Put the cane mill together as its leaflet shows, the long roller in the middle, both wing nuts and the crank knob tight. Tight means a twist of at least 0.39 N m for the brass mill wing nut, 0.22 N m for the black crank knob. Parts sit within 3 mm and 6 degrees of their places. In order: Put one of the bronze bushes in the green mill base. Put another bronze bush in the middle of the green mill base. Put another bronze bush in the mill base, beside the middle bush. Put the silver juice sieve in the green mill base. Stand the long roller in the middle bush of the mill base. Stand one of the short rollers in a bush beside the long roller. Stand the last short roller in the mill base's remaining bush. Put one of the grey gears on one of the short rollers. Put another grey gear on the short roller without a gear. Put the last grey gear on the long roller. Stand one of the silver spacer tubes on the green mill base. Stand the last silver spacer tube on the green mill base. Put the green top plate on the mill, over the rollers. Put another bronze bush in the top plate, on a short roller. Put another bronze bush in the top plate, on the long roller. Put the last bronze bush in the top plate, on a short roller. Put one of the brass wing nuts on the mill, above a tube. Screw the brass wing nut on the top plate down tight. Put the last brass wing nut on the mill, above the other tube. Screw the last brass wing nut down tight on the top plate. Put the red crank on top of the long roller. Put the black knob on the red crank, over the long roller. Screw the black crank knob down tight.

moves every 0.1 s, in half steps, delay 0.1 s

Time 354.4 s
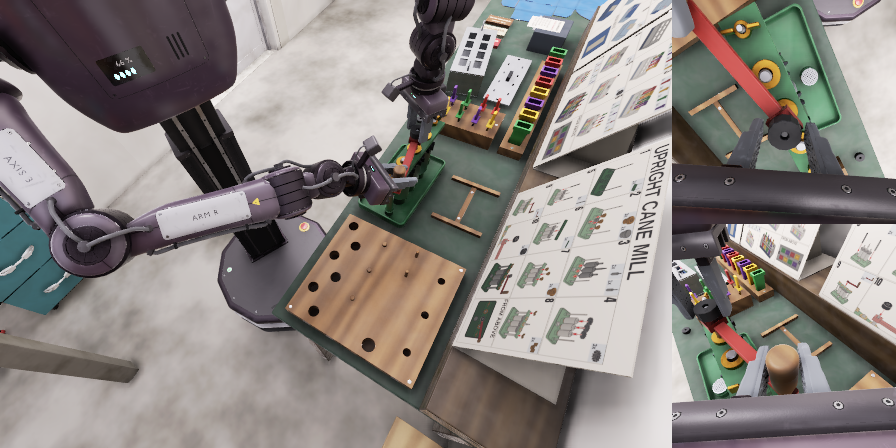C559 R529641363581546536541500409029e404596306 L537643396500600499442501581042e519540459

L498498500500392500500
L498498500500392500500
L496498502500392500500
L498498500500392500500
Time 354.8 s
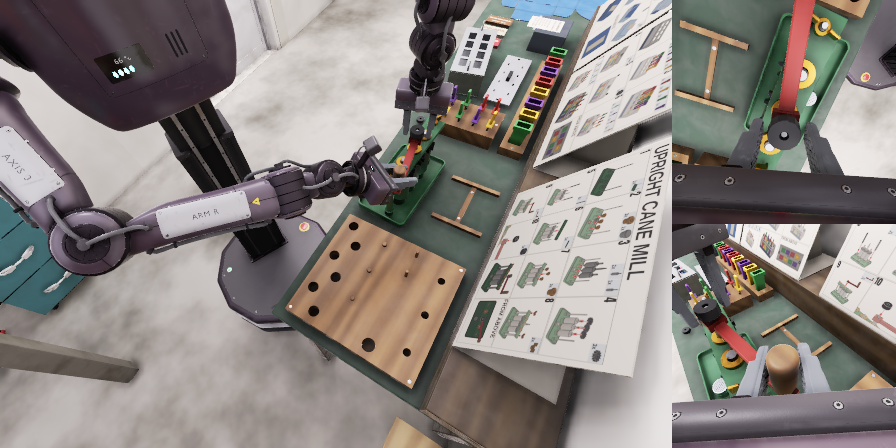C559 R529641363581546536541500409029e404596307 L537643396500600500401500512042e519541460

L498498500500392500500e500510502
L496498500500392500500
L496498502500392500500
L496498502500392500500
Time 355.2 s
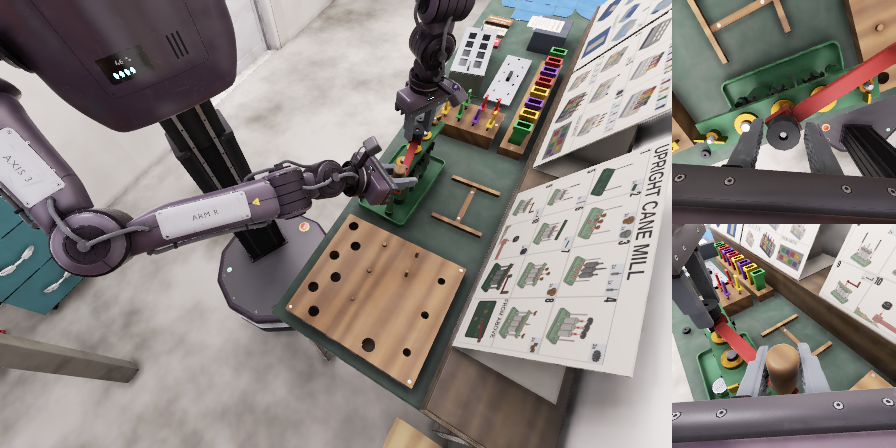C559 R529641363581546536541500409029e404596307 L537643396500600500424500435042e518542460

L498498500500390500500
L498498500500390500500
L498498500500400500500e502510500
L496498502500438500500
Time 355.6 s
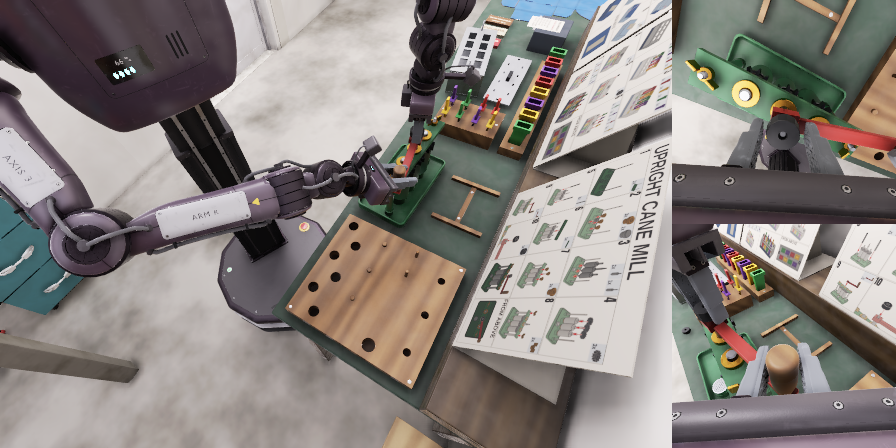C559 R529641363581546536541500409029e404596307 L537643396500600501494501400042e519543460

hold
L496498502500498500500
hold
L498498500500502500460
R496498500500502500500 L498500500500514500460
